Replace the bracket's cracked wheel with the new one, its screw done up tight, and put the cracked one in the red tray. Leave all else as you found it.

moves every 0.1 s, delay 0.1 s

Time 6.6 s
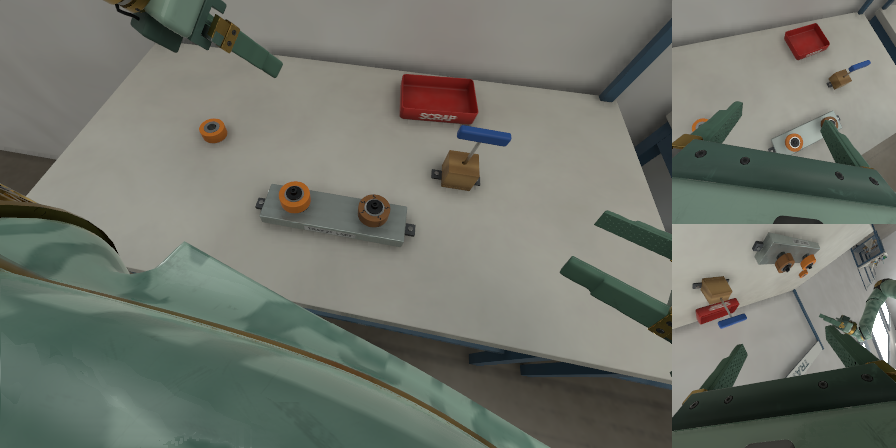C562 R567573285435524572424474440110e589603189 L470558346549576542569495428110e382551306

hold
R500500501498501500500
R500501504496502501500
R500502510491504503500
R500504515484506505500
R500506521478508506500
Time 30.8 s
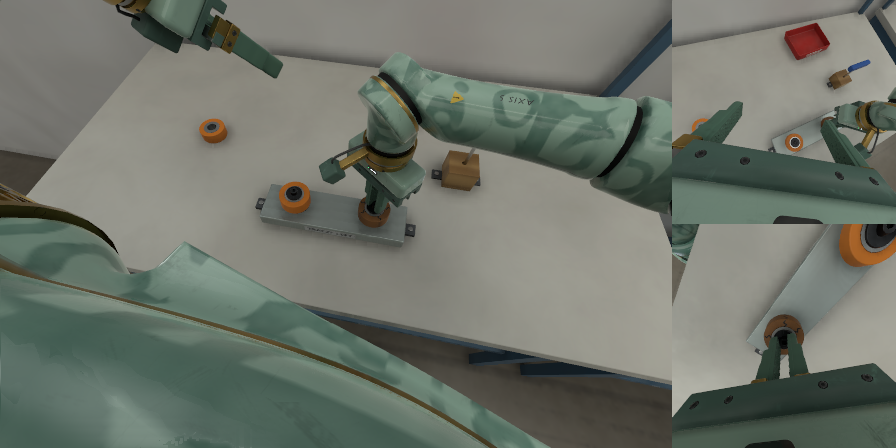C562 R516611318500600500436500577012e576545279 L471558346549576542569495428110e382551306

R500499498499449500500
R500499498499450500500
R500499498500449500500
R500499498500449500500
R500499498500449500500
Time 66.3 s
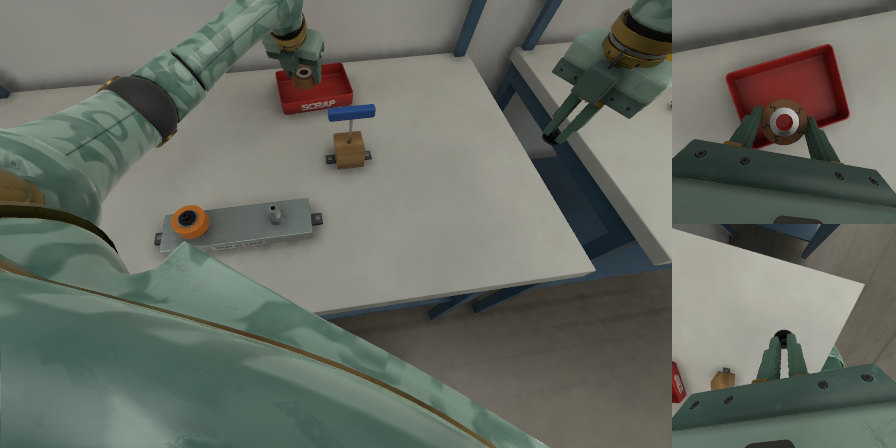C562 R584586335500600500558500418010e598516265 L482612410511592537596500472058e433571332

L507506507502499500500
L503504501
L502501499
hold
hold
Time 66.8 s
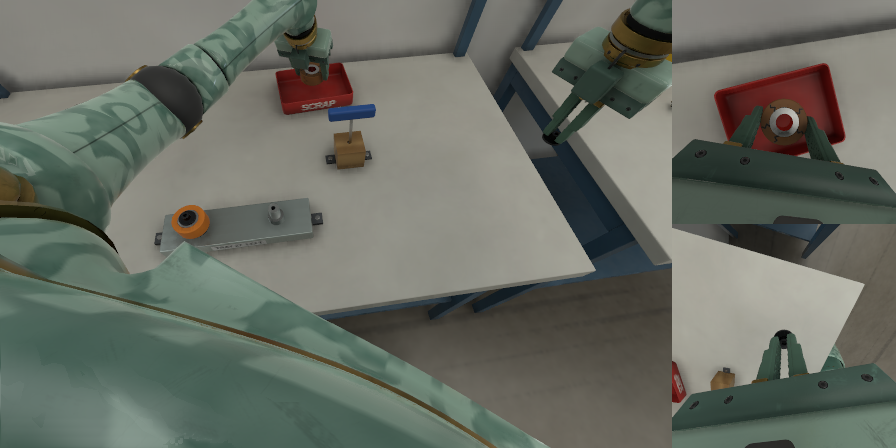C562 R584586335500600500558500418010e599516265 L485615416510591539597500475058e440570333

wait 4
L500498499
hold
hold
hold
R500494499 L500503500
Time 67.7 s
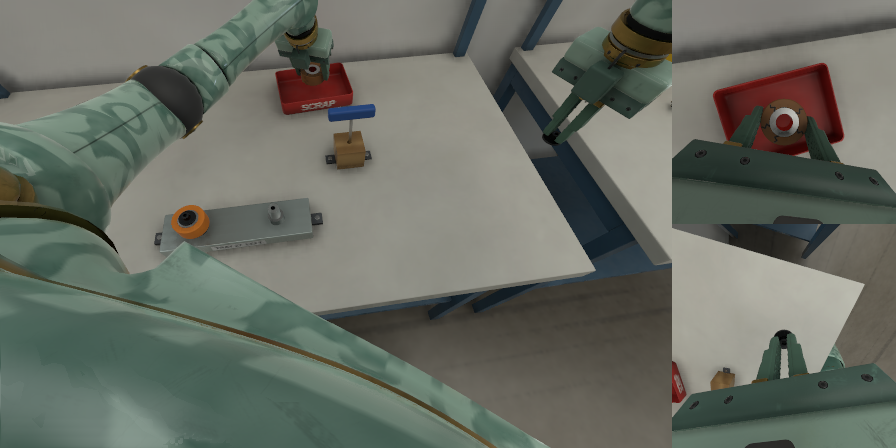C562 R584586335500600500558500418010e599516265 L485614416510591539597500475058e440570333

R500490499 L499509501
R500488499 L499517501
R499489499 L500523501
R499493500 L500519500
R500497500 L500511499
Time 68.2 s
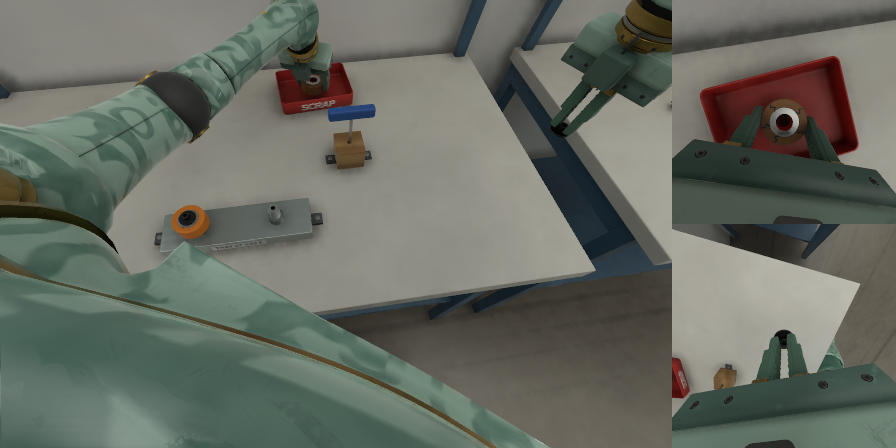C562 R584581335500600500558500418010e598514265 L485623417510591539597500475058e443571333

L500505499
L500501499500500500517
hold
hold
hold
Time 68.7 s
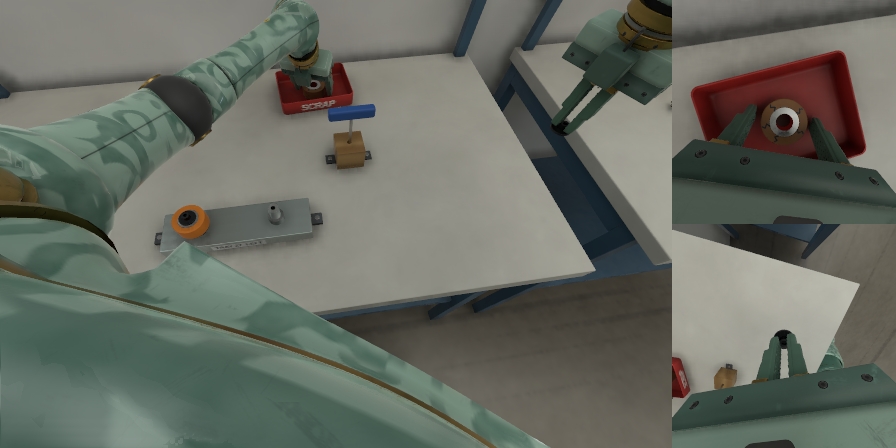C562 R584581335500600500558500418010e598514265 L485625417510591539597500475075e443572332

hold
L500496500
L500491499
L499482498
L499476498
L500473498
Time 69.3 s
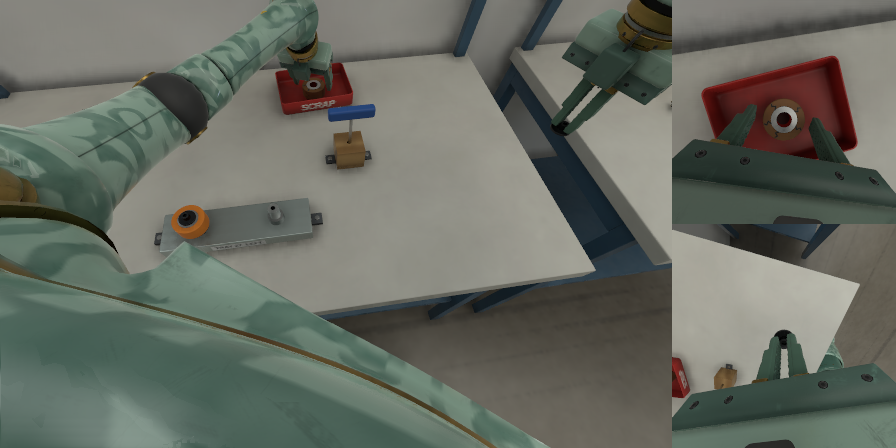C562 R584581335500600500558500418010e598514265 L485620416510591539597500475075e442571333

L500474498
L499481498
L500488499
L500494499
hold
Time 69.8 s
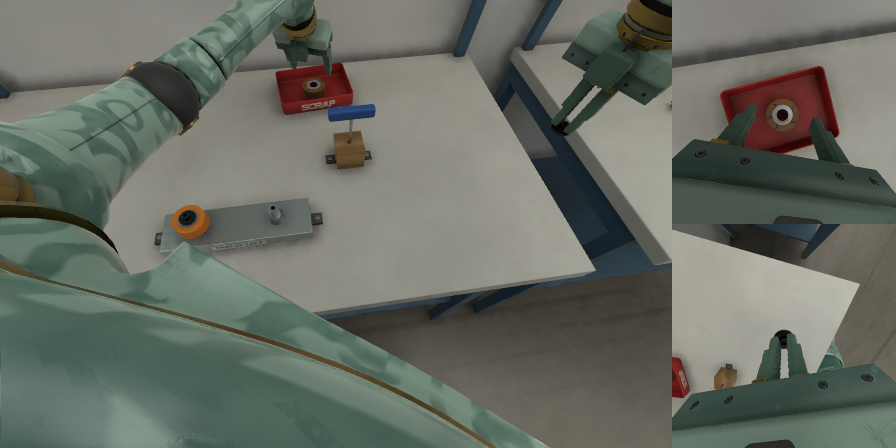C562 R584581335500600500558500418010e598514265 L485610416510591539597500475075e440569334

hold
hold
L500499500 B500501503
B499503514
B497506529
B496510542
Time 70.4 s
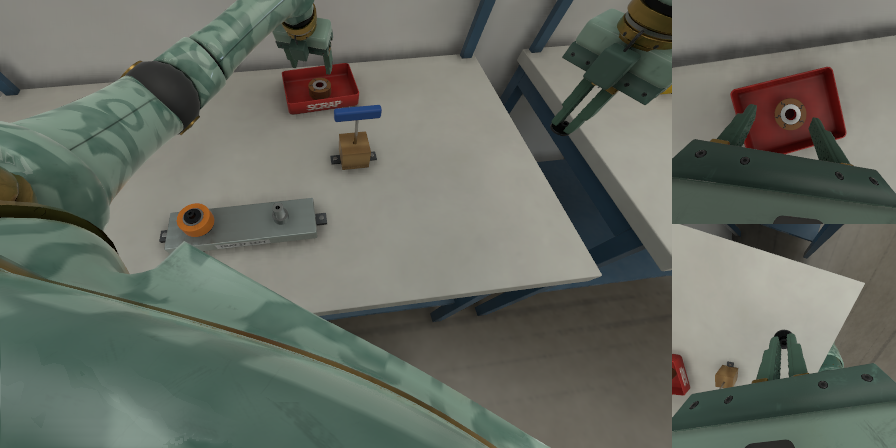C562 R584581335499600500558501418010e598514263 L485610416510591539597500475075e441568335

B495513554
B494514563
R499499499 B494515568
B493516570
B493516568
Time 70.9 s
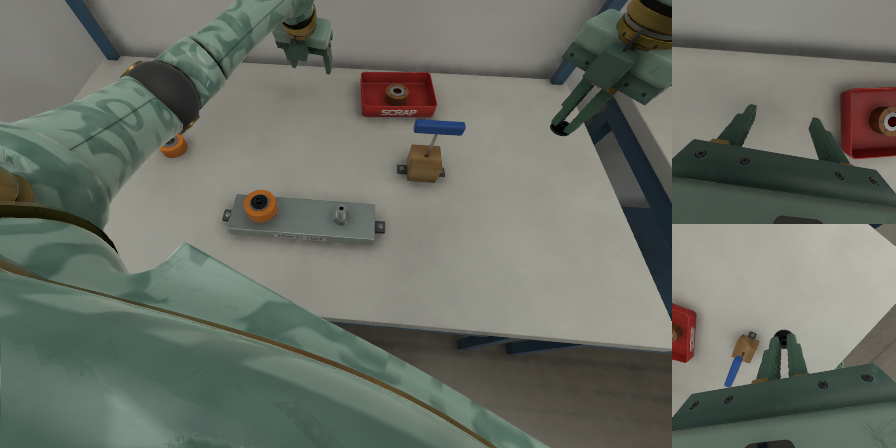C562 R584581335500600500558500418010e600514262 L485610416510591539597500475075e444568335

B494514562
B495512554
B496510541
B498507527
B499503512
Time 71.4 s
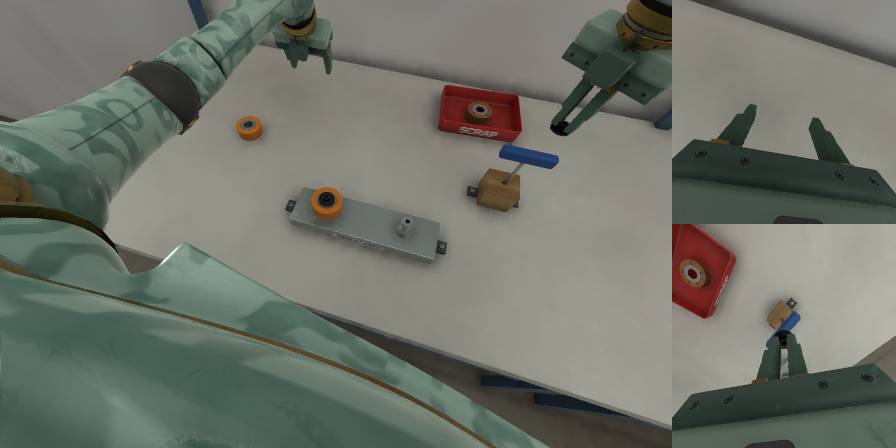C562 R584581335500600500558500418010e598514265 L485610416510591539597500475075e440568334

hold
hold
hold
hold
hold
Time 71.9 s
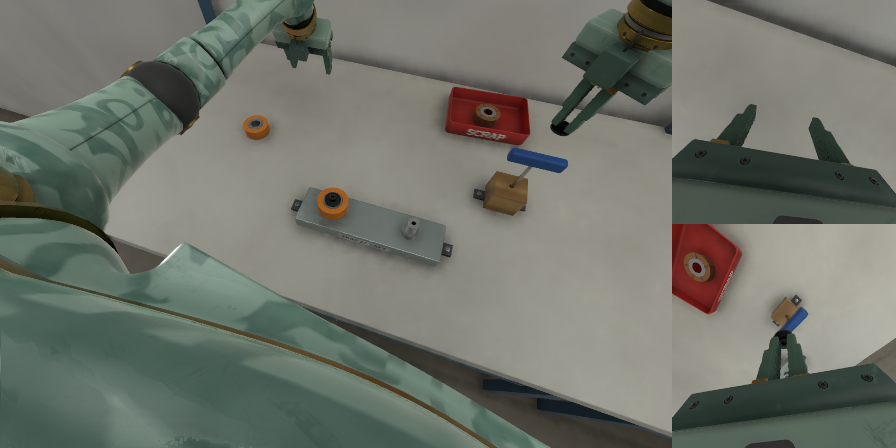C562 R584581335500600500558500418010e598514265 L485610416510591539597500475075e440568334

hold
L497499496
L492500491500499500504
L486500484500497500500
L480500477500496500507
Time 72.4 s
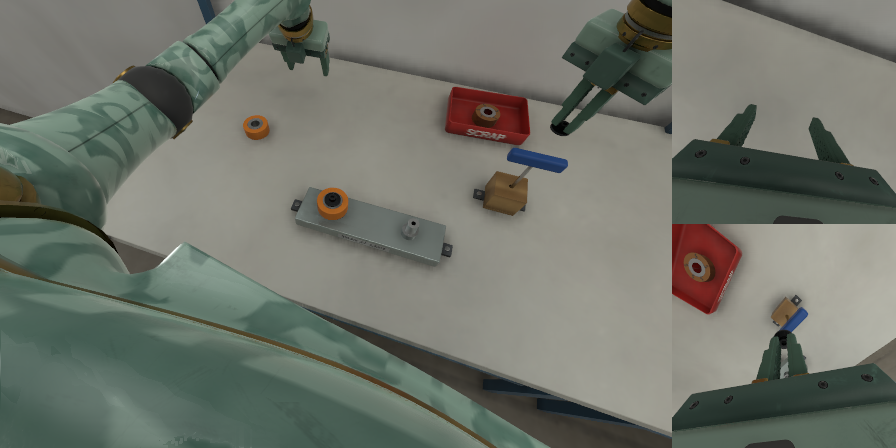C562 R584581335500600500558500418010e598514265 L483610414510591539597500475075e437569333

L474501471500496500500
L469501466499495499503
L467501463499494500500
L466501462499494500500
L467501463499495500500
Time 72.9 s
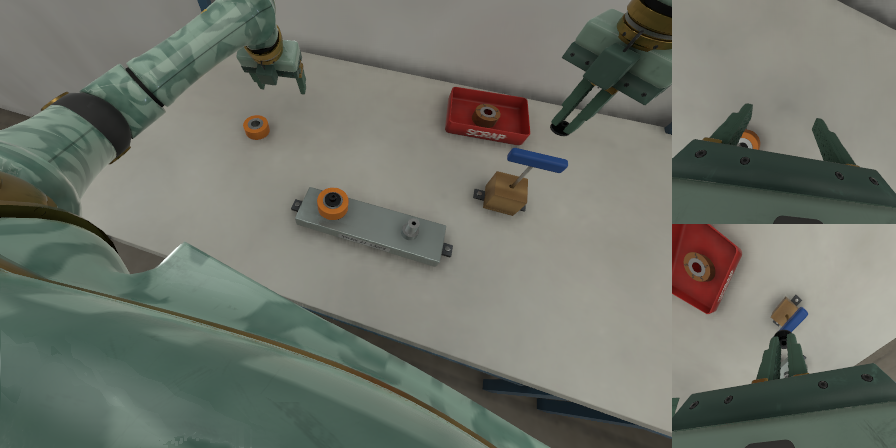C562 R584581335500600500558500418010e598514265 L467610396506591541599500486085e415573325

L468502464499495500500
L473505470499495500500
L479508478499496500500
L487509488
L495509497
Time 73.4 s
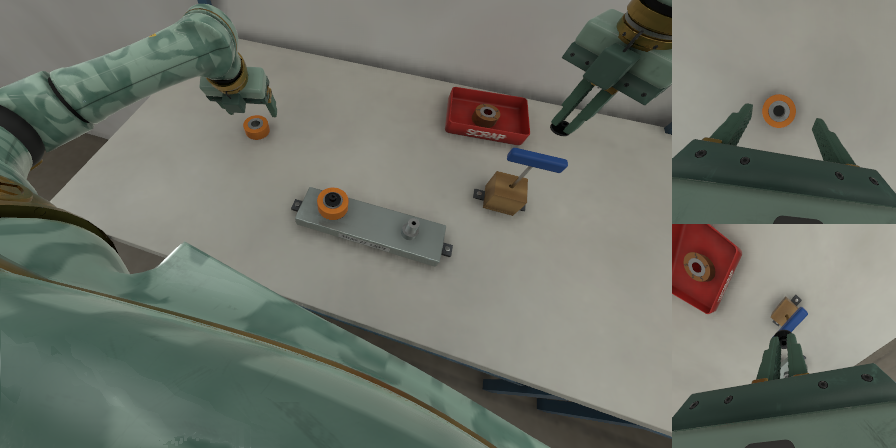C562 R584581335500600500558500418010e598514265 L453613380502591541600500494085e395566314

L499506500500500500500
hold
hold
hold
L500500500
L500501501
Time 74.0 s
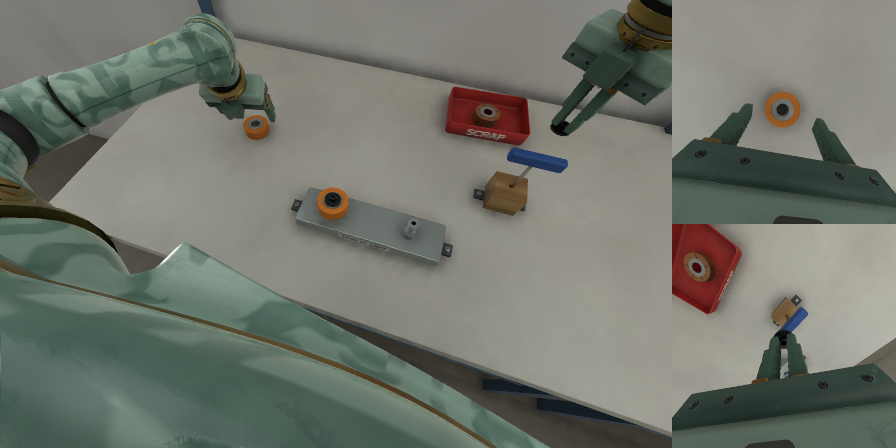C562 R584581335500600500558500418010e598514265 L452615380502591541600500494085e393566313

L500504503
L500508505500500500496
L500516506
L499523506500500500496
L499520504
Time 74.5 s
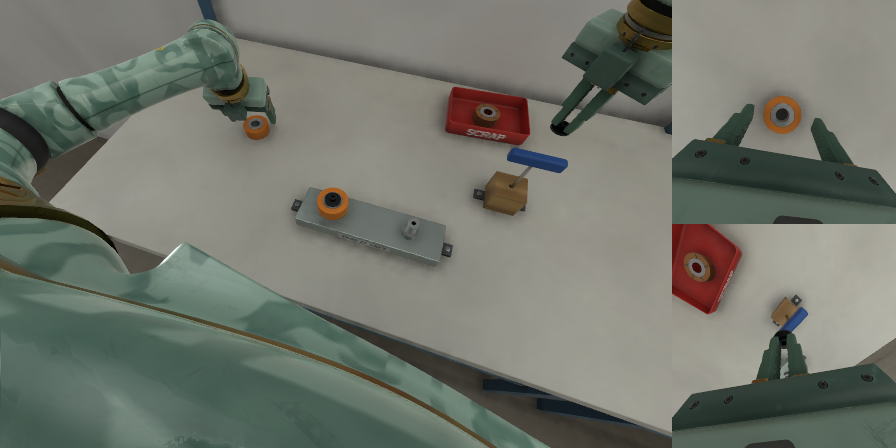C562 R584581335500600500558500418010e598514265 L452620382502591540600500494081e395569313

L500513502
L500506500
L500502499
hold
hold
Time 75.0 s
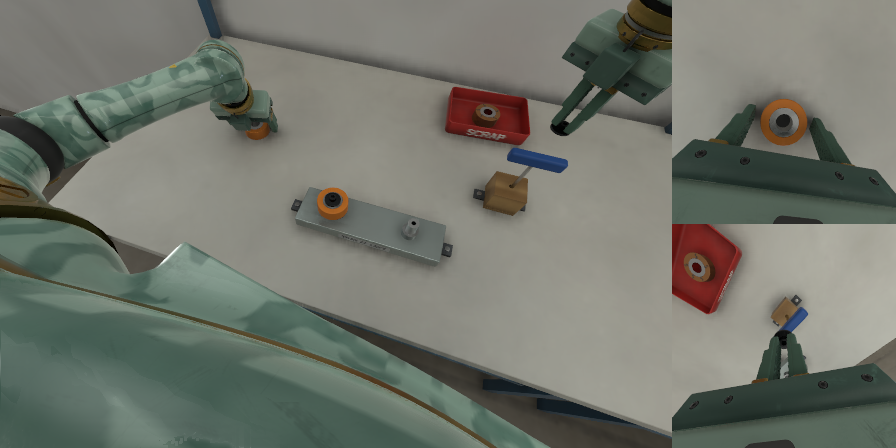C562 R584581335500600500558500418010e598514265 L452626383502591540600500494077e397572313

L500499500500500500460
L500499500500500500460
L500499499500500500460
L500499499500500500490
L500499500500500500490
L500499500500500500490
hold
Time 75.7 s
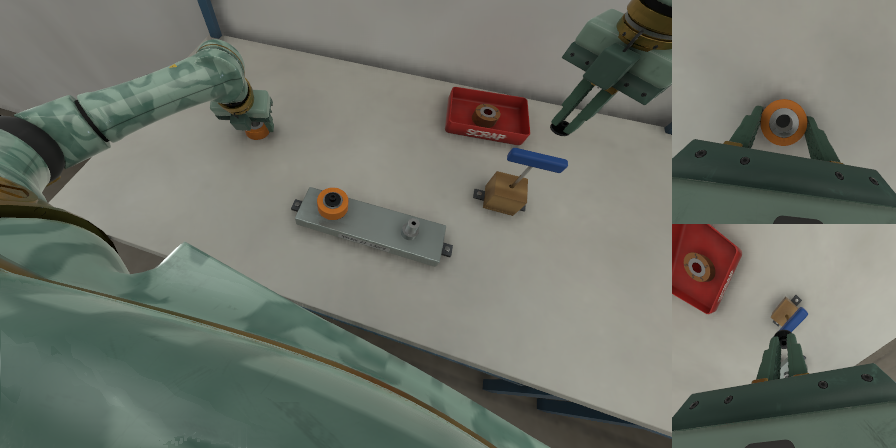C562 R584581335500600500558500418010e598514265 L452626384502592540600500494058e397572313

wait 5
L499499500
hold
L499499499
hold
hold
L500494500
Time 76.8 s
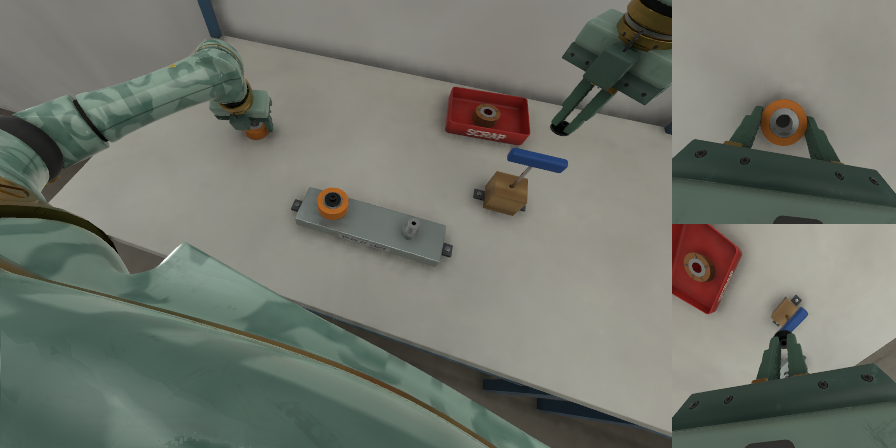C562 R584581335500600500558500418010e598514265 L452626383502592540600500494058e397572313

L501487499
L503476497500501500500e498494502
L508468493500502500500
L521472481499507500500
L534480470498512501500
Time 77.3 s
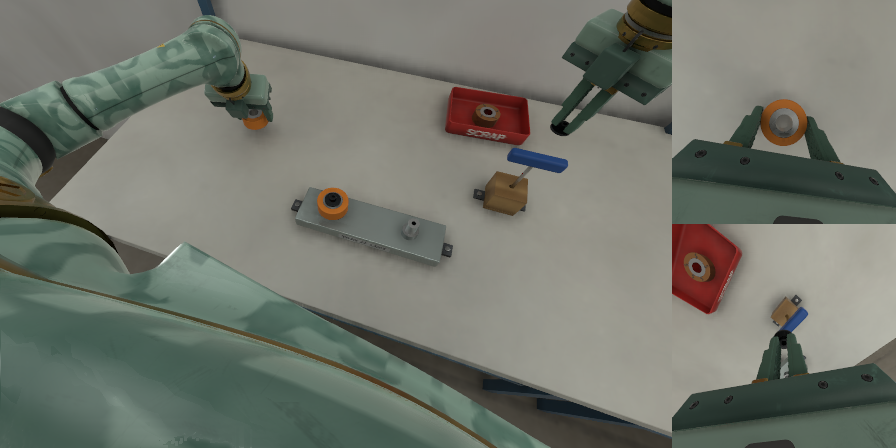C562 R584581335500600500558500418010e598514265 L455615381504591540600500491058e396569314

L541484465497514501500
L542486464497515500500
L542488463498515500500
L541489463499515500500
L542490463499515500500
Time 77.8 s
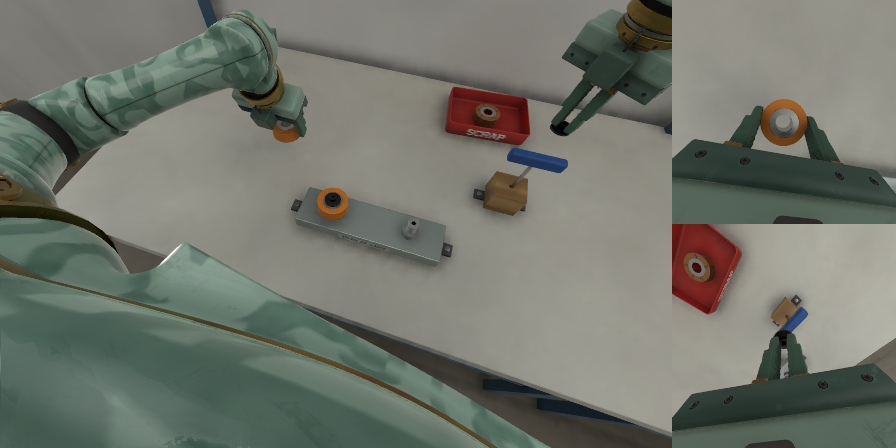C562 R584581335500600500558500418010e598514265 L477608362512593535593501465058e402571318

L543491462498515500500e529513511
L543492462499515499500
L542494462500515499500
L542495462500515499500
L542496463500515499500
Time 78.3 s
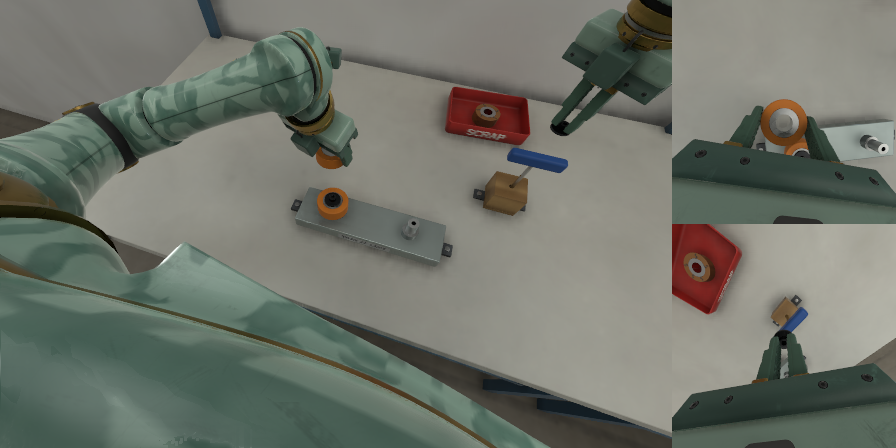C562 R584581335500600500558500418010e598514265 L500604341522593529580500439058e418576324

L542497463500515499500e540512503
L542498462500515498500e541514500
L542500462501515498500e541513497
L541502463501515498500e541512494
L536503467501513498500e535512491
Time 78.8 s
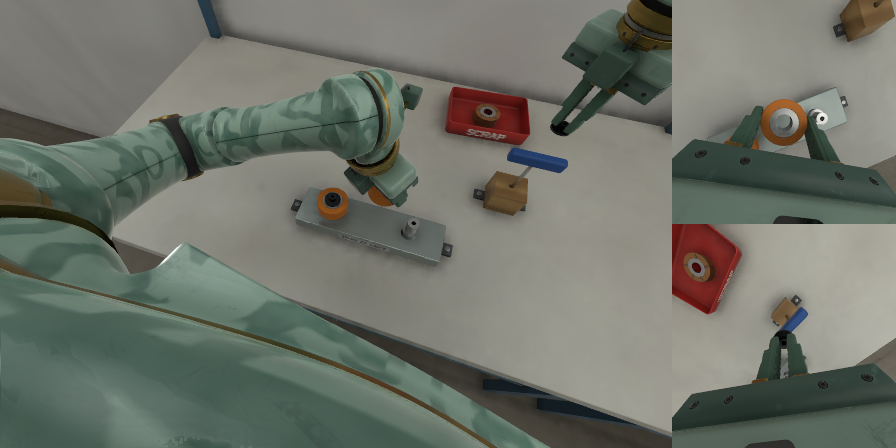C562 R584581335500600500558500418010e598514265 L523604321531592523559500419058e440583326

L529506473501510498500
L516509484501506499500
L505510494500503499500
L500506499
hold
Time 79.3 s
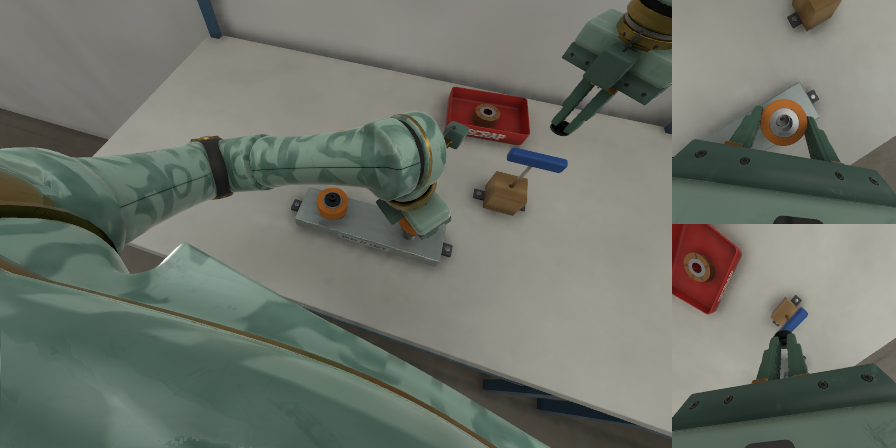C562 R584581335500600500558500418010e598514265 L534608311536591519547500412058e452588321

L499500500
hold
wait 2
L500501500
L500503500
hold
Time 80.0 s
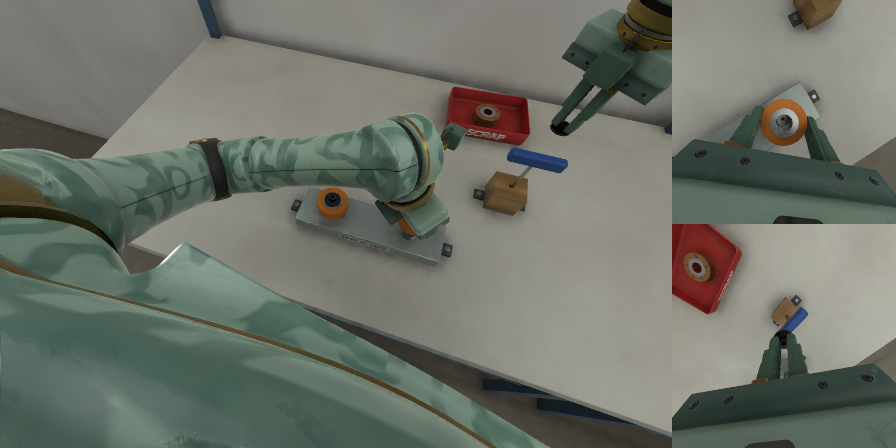C562 R584581335500600500558500418010e598514265 L534609311536591519547500412058e451589320

hold
hold
L500500498
hold
hold
L500499499
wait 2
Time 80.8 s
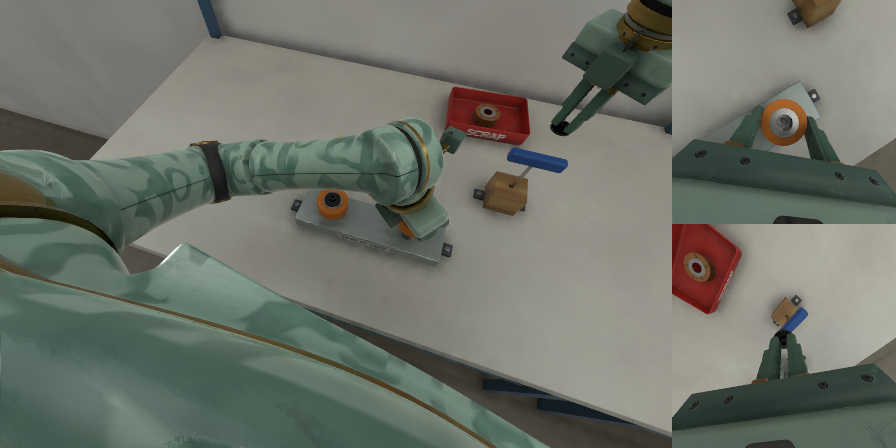C562 R584581335500600500558500418010e598514265 L534610311536591519548500412058e451589320

hold
L500501500
L500503500
L499503499
L499502499
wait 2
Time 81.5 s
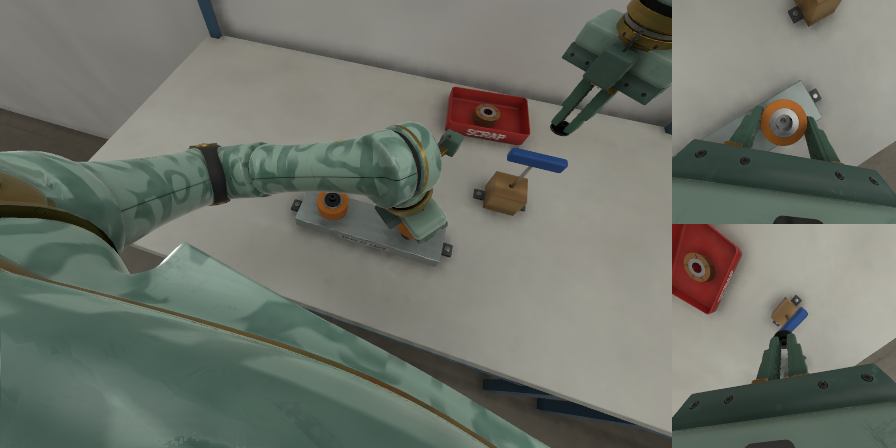C562 R584581335500600500558500418010e598514265 L534611311536591519548500412058e451590319

hold
L500504499
L500509499
L499511499
L499511499
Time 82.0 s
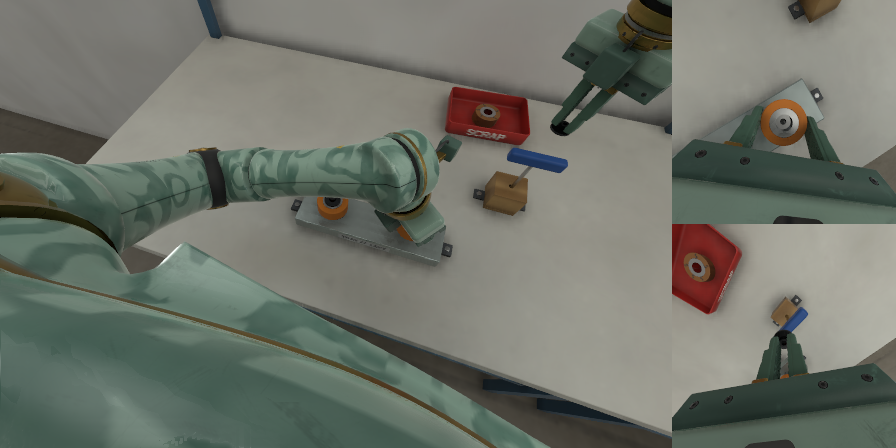C562 R584581335500600500558500418010e598514265 L534614311536591519548500412058e450591318

Le498506494
L500502499500500500522
hold
L500500500
hold
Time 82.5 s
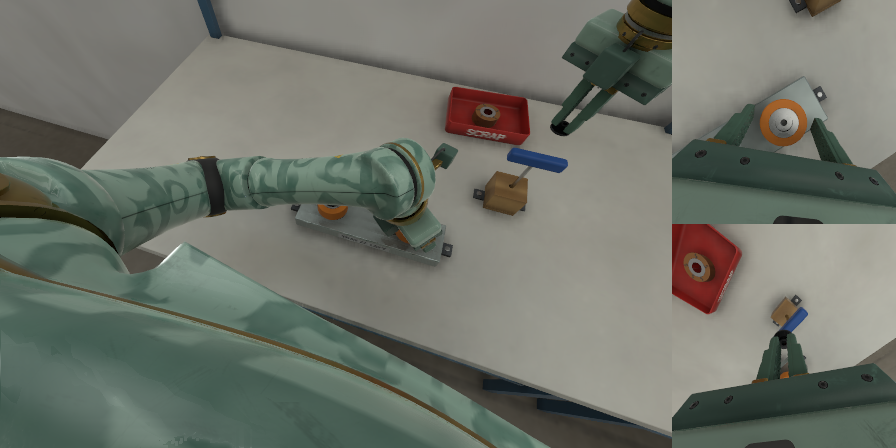C562 R584581335500600500558500418010e598514265 L534617311536591519548500412080e449593316

L499498500
L499494499
L499489499
L498479499
L496470502500499500500
L491469514500495500500
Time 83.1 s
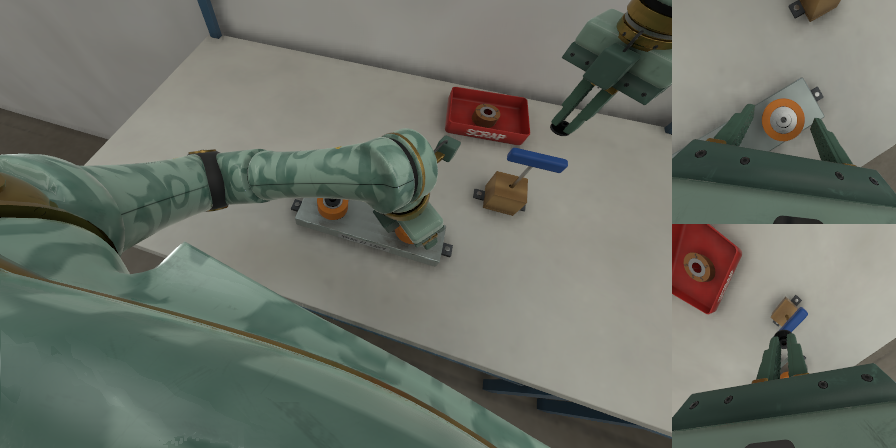C562 R584581335500600500558500418010e598514265 L534612311536591519548500412080e450591319

R499499499 L485472529501492500500
R495499498500497500500 L481478539501490500500e483481515
R490498496500493500500 L479484544500488500500e479486510
R482499492500488500500 L479488545501488500500e479488508
R473500489500482500500 L479488546502488500500e480488507
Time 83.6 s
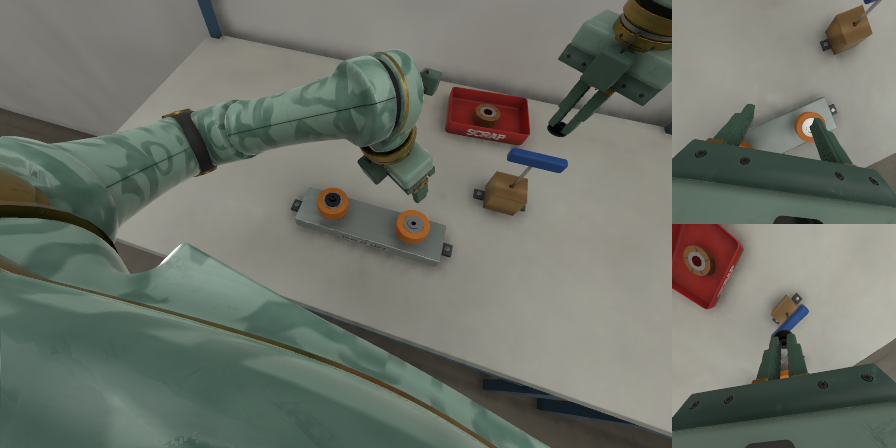C562 R582580334500600500562500422010e598513264 L525598327533591525561500421080e444581327

R464503485500476500500 L478488546501488500500e481489505
R457506483500472500500 L478488545501488499500e483490504
R455510482500470500500 L479488545502488499500e485491503
R455514481499470500500 L479488546503488499500e488492503
R456518482499470501500 L479487546503488498500e490493502
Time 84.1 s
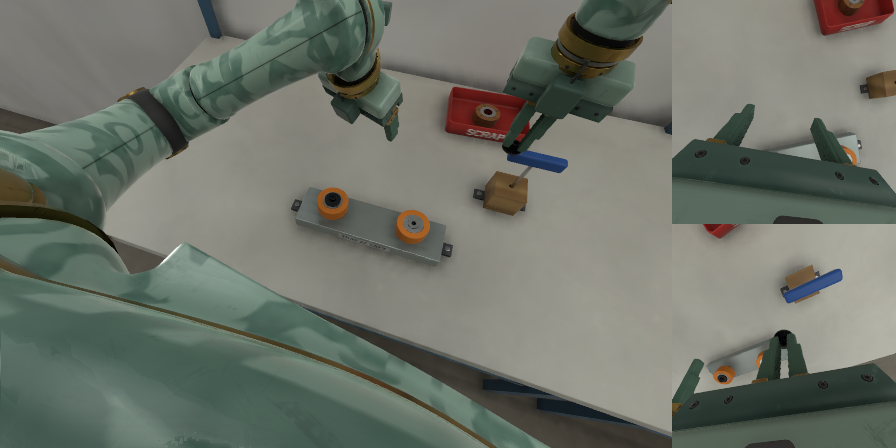C562 R562583326501600501591500458010e597511265 L514592352527590534577501436080e434575330

R457520483500471501500 L479488544502488498500
R458522483500472500500 L481489538502490499500
R460524483500474500500 L485491531502492499500
R466524486500478501500 L490493522502494499500
R474521489500483501500 L494496513502496499500
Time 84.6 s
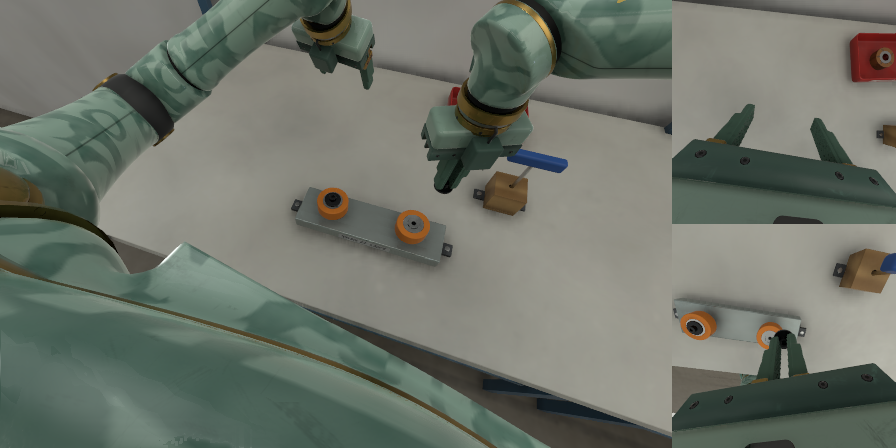C562 R539595317501600500599499512010e589515271 L503586375522588541588500453080e430571331

R486516493500490500500
R495511497500496500500
R499506499
L500500500
hold
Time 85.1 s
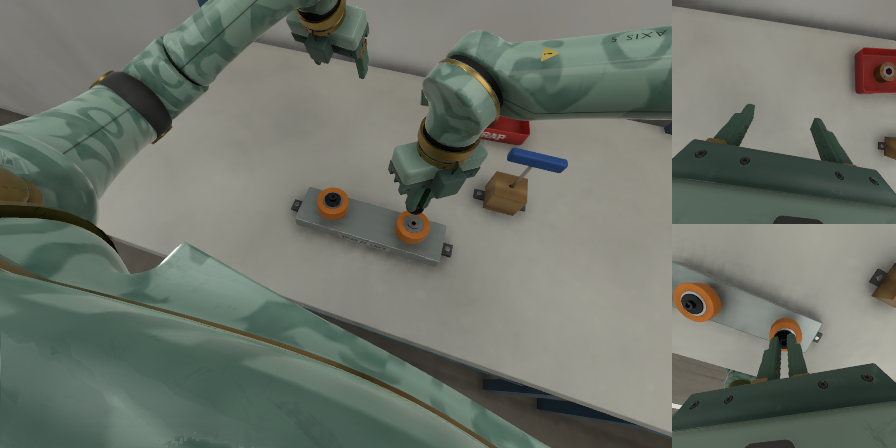C562 R532604314500600500596500529010e585520274 L502585378521587544590500456080e430570331

hold
hold
R500502498
R501504496 L500499499
R502508494
R502510493
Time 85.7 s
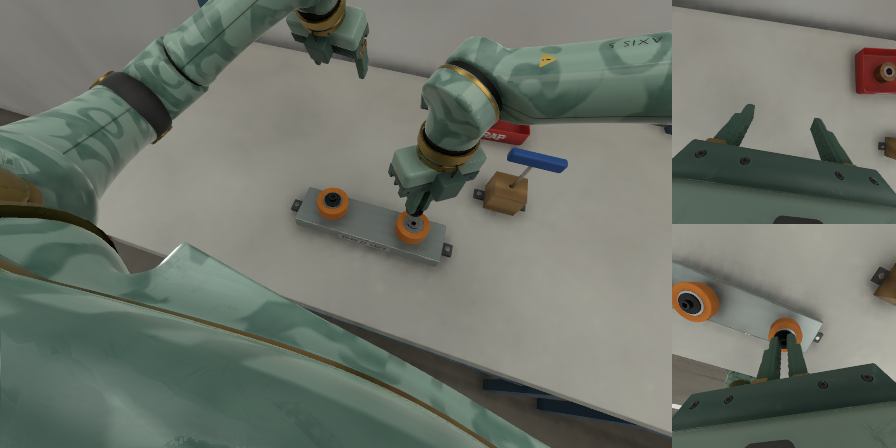C562 R532605313500600500596500528010e586520274 L502585379521587544590500456080e430570331

R502509494
R502506495
hold
hold
hold
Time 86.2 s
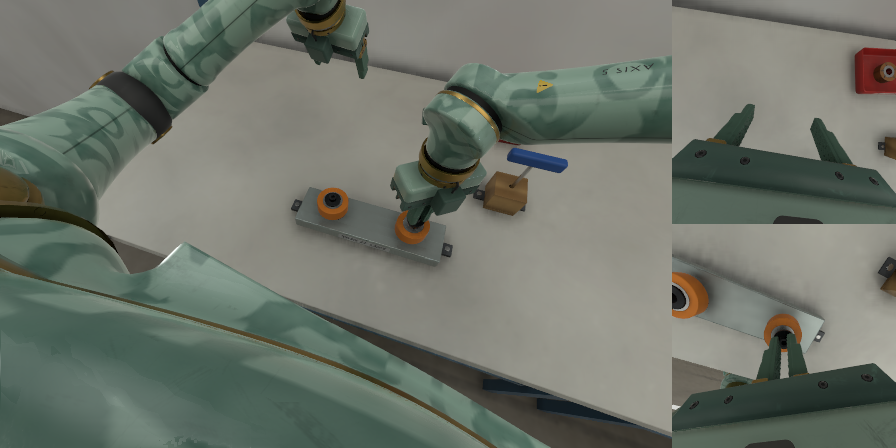C562 R533609310500600500596500528010e587522274 L502585379521587544590500456080e430570331

hold
R499500499
hold
R499500500
R499499500
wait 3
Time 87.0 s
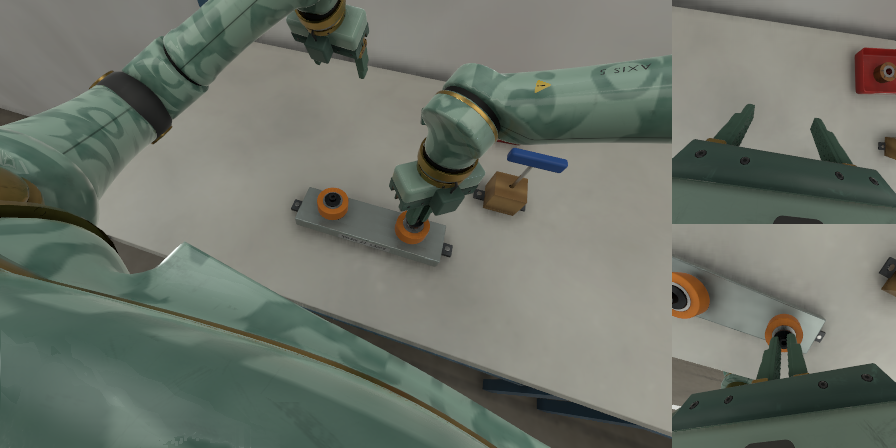C562 R532609310500600500596500528010e587522274 L502585379521587544590500456080e430570331

R500501499
hold
R500503500
R500504500
hold
R500501500
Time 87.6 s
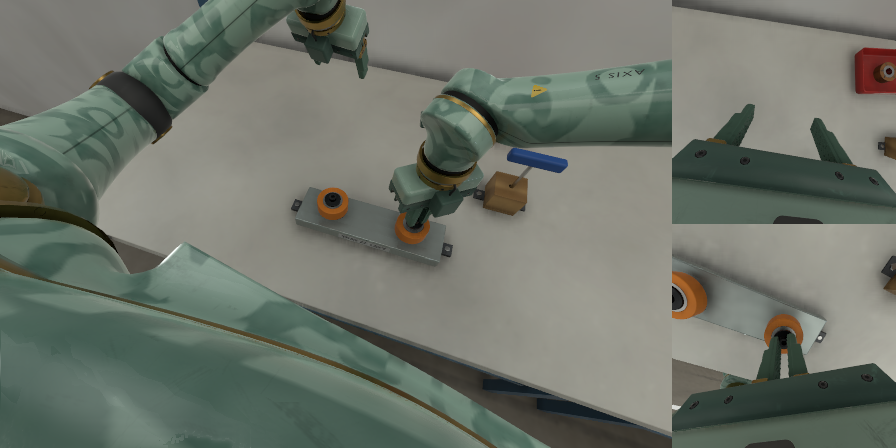C562 R532610310500600500596500528010e587523274 L502585379521587544590500456080e430570332

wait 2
R501501500500522500500
R501500500500545500500
R501500500500553500500
R501500500500554500500
R502500499500553500500
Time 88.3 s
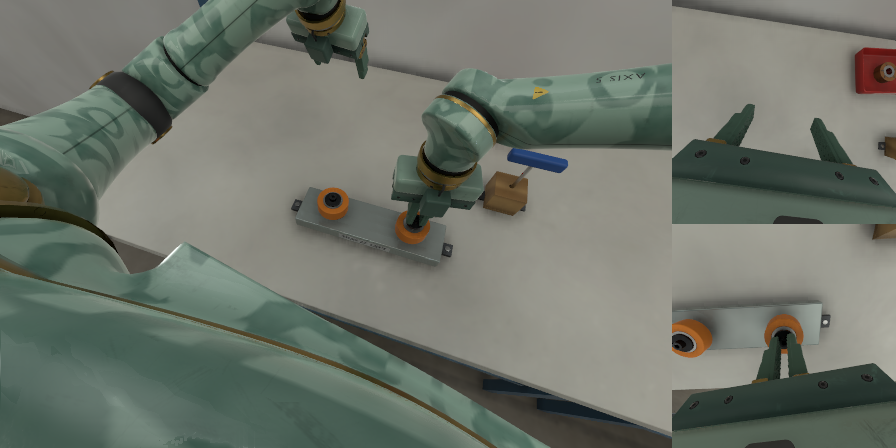C562 R533610310500600500597500475010e588525274 L502585379521587544590500456080e430570332

R502500499500553500500
R502500499500553499500
R502500499500553499500
R502500499500553500500
R502500498500553500500
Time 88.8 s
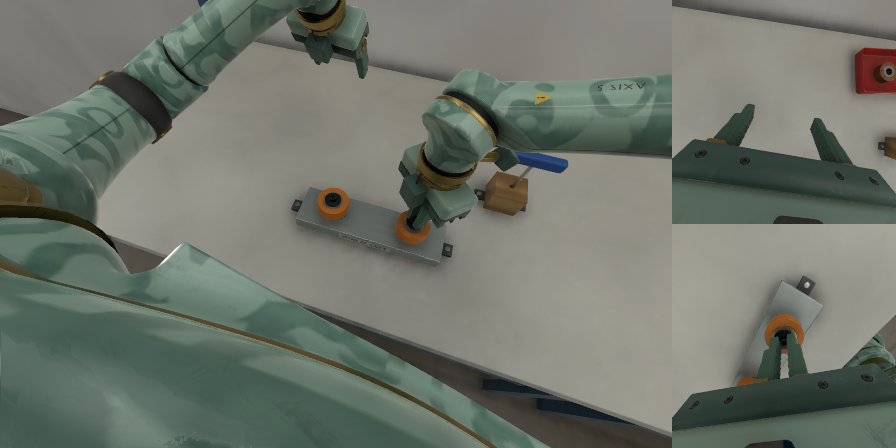C562 R533610310500600500539500408010e590528274 L502585379522587544590500456080e430570331

R502500498500553500500
R501500498500553500500e505513498
R501500498499553500500
R501500498499553500500
R501500498499553500500
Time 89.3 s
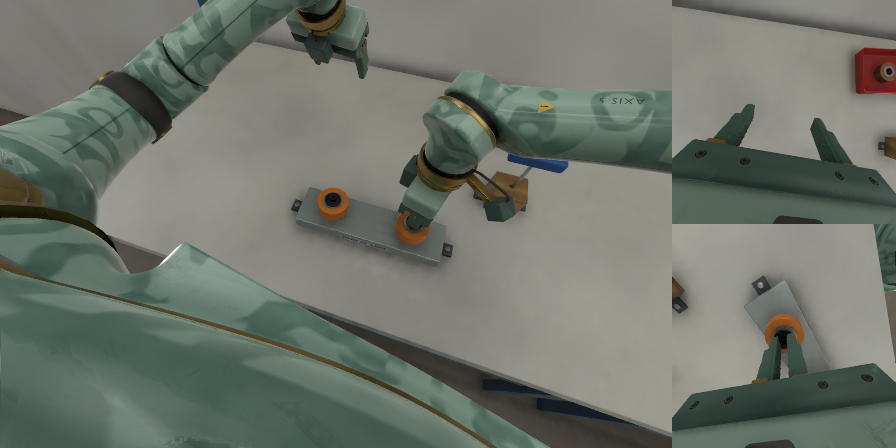C562 R533610310499600501435500424010e592534273 L502585378522587544590500456080e430570331

R501500498500553500500
R501500498500553500500
R500500498499553500500
R500500498499553500500
R500500498499553500500
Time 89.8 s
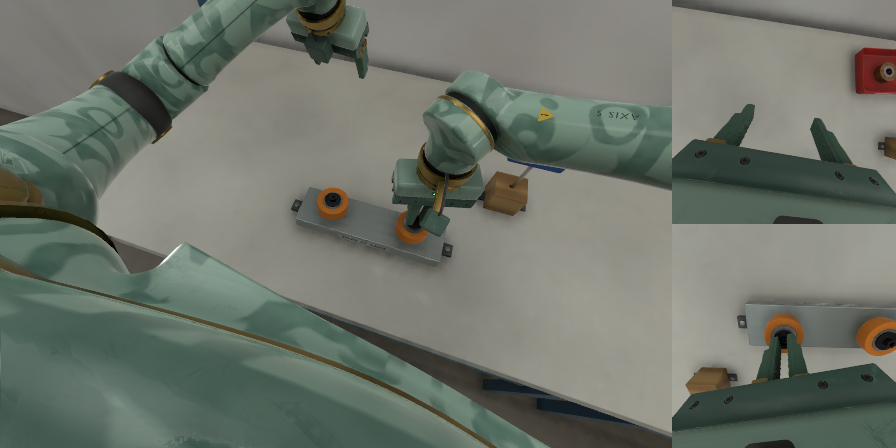C562 R532610310500600501401500516010e593540272 L502585379522587544590500456080e430570331

R500500498499553500500
R500500498499553500500
R500500499500553500500
R500500499500553500500
R500500499500553500500
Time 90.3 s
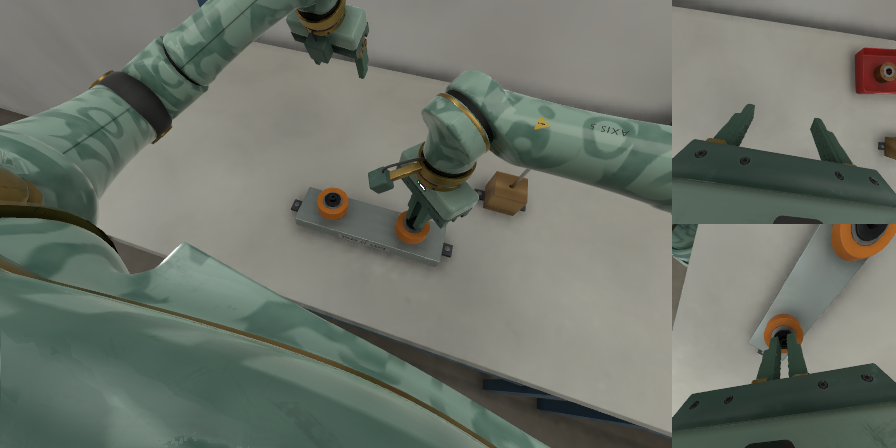C562 R532610310500600501462500592010e593548271 L502585379521587544590500456080e430570331

R500500499500553501500
R500500500500553501500e498520496
R500500500500549500500
R500500500500530500500
R500500500500510501500
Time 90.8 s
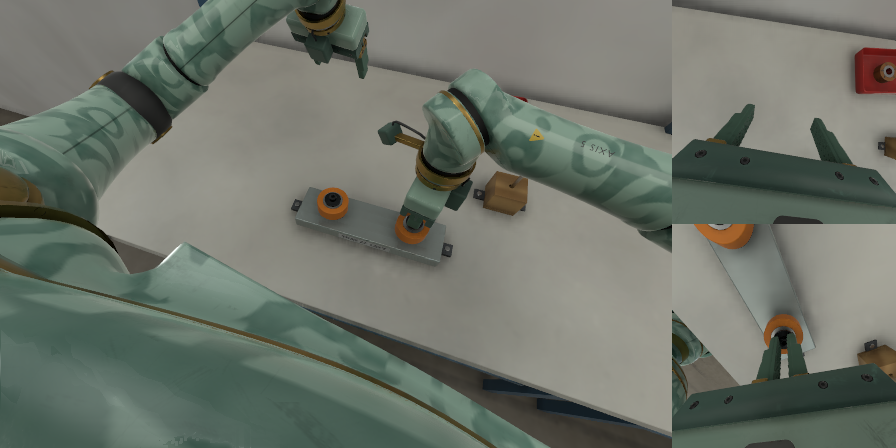C562 R532610310501600500557499582010e592557269 L502585379521587544590500456080e430570331

hold
R500500500500500500500
R500500500500500500513
hold
hold
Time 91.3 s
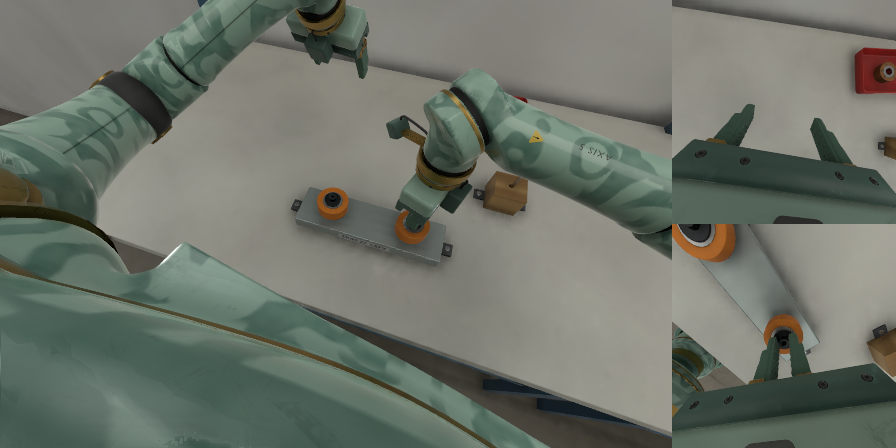C562 R532610310500600500564500577023e592558269 L502585379521587544590500456080e430570331

R500499499
R500499499500496500500
R500499499500477500500
R500498499500457500500
R500498499500449500500
